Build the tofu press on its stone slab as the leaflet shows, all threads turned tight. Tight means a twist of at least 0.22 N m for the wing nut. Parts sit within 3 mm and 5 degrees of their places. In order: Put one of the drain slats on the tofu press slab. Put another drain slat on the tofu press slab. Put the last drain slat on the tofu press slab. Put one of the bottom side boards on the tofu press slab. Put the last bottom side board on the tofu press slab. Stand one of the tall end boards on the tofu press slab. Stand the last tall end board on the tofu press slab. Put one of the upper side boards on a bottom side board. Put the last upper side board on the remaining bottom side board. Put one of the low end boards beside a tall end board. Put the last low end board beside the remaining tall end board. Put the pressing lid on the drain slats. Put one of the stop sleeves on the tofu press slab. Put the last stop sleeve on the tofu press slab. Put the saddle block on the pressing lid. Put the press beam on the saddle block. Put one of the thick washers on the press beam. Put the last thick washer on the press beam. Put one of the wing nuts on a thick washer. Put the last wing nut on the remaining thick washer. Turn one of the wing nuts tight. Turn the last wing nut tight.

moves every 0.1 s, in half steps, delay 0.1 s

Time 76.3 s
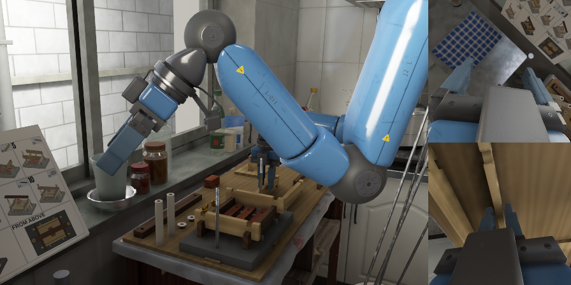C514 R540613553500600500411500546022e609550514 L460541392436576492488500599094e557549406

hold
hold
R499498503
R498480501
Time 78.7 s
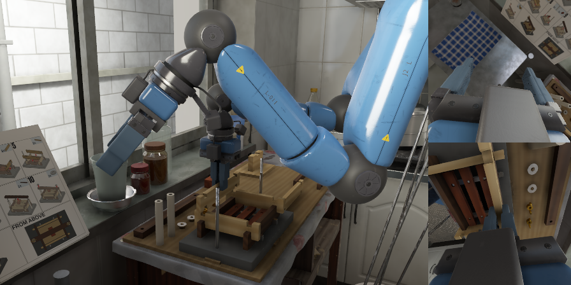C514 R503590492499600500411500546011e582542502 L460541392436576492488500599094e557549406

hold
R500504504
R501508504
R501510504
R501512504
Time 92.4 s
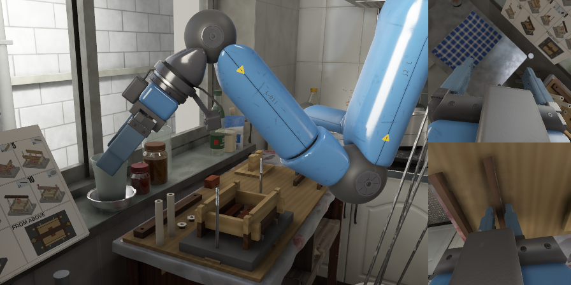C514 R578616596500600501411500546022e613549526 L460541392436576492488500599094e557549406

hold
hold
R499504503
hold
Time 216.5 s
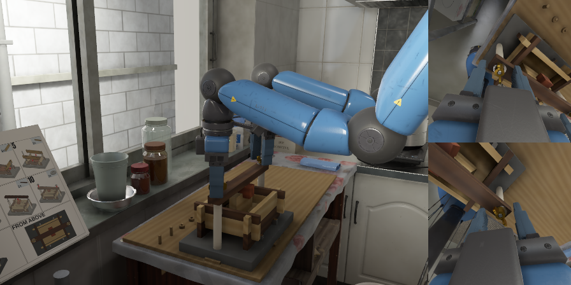C514 R531578514499600500458499591050e609536502 L501578456500600501503499600050e568536417

R498454505502500510500 L495454504504500509500
R496434512503500525500 L491434499511500522500
R498424522506500536540 L486424491519500531540
R506428538506500538540 L476426473519500533540
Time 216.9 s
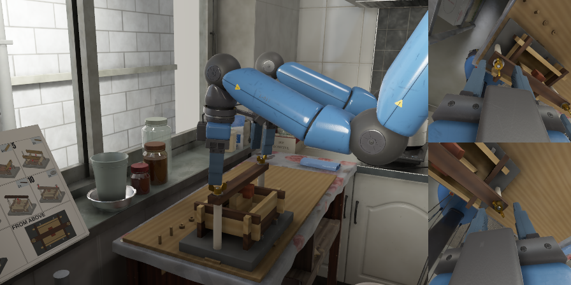C514 R530566516486599502458492591050e613538502 L499566456488599508504493600050e571538414

R513442551504500533540 L471438460515500528540
R515460554502500523536 L470458456510500520540
R514476552503500514500 L473476459507500512500
R511490545 L476488466503500507500
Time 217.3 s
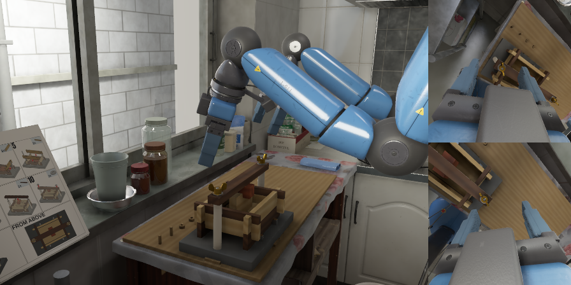C514 R534554526465593505461480590093e621540504 L494554446470594518506483598090e574539409

R506496532501500502500 L482496475501500504500
R503500518
hold
hold
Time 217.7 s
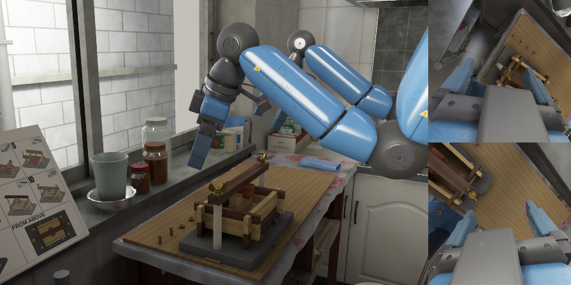C514 R535553531463593506462479590094e621540505 L491553442468592520507481598094e574540408

hold
L499502503
hold
R500502504
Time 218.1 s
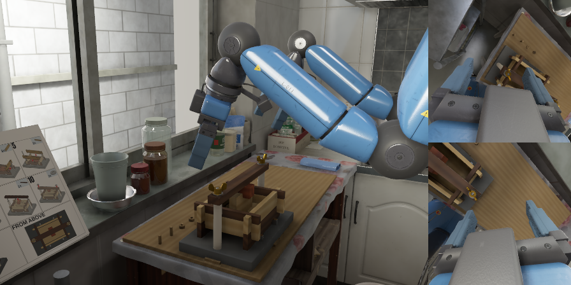C514 R536553531463593506462478590094e621540505 L491553442468593520507481598094e574540408

R500502504 L500502504
hold
hold
hold
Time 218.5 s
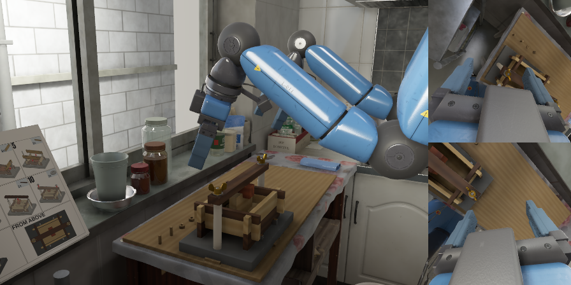C514 R536553531463593506462478590094e621540505 L491553442468593520507481598094e574540408

hold
hold
hold
hold
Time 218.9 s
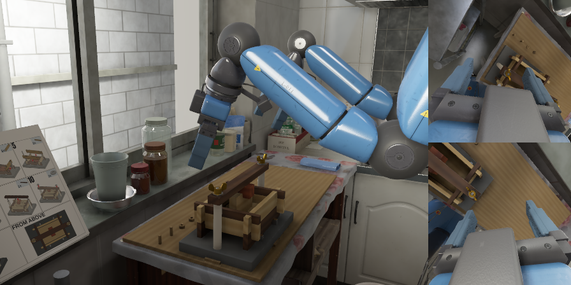C514 R536553531463593506462478590094e621540505 L491553442468593520507481598094e574540408

hold
hold
hold
hold
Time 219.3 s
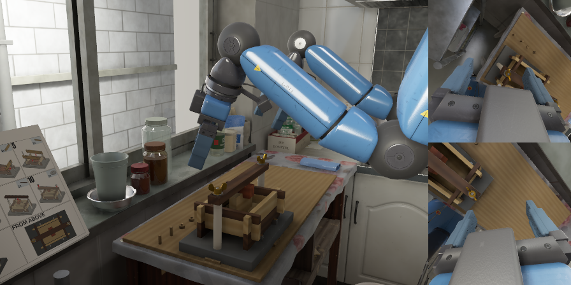C514 R536553531463593506462478590094e621540505 L491553442468593520507481598094e574540408

done
